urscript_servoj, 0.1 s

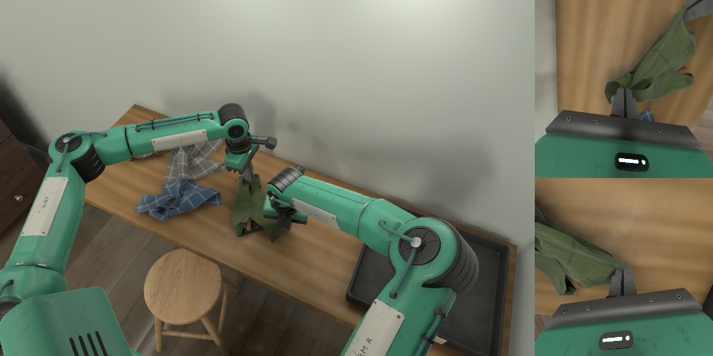R joints 115 11 -128 94 -69 57 -125, 601 -19 41, 9 0 -100, 26 -97 2, 3. L joints 90 32 -89 81 96 -83 -40, 685 139 73, 0 -18 -98, -100 -2 0, 2. Torso joints 575. Base. Camera 133 -191 927, 53 26 -80, 44 -90 0
servoj([2.0149, 0.1870, -2.2290, 1.6335, -1.2045, 0.9943, -2.1817]) # right
rq_move(249) # right
servoj([1.5711, 0.5501, -1.5548, 1.4066, 1.6797, -1.4461, -0.6990]) # left
rq_move(250) # left
set_torso([0.575])
set_base([0.000, 0.000, 0.0000])

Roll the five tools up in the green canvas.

servoj([2.0099, 0.2134, -2.2384, 1.6284, -1.2100, 0.9964, -2.2090]) # right
rq_move(245) # right
servoj([1.5742, 0.5147, -1.5774, 1.3885, 1.6670, -1.4388, -0.6420]) # left
rq_move(255) # left
set_torso([0.576])
set_base([0.000, 0.000, -0.0001])
